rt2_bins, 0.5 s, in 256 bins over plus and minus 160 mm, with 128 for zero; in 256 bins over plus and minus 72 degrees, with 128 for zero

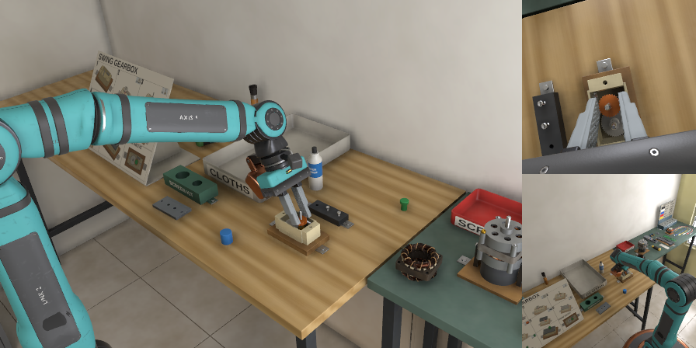R 549 -184 64, -1 -44 -90, -100 2 0, 25. Camera -139 -850 762, 57 64 -52, 71 -70 -9

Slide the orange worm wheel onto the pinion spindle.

0 128 128 128 128 128 128 163
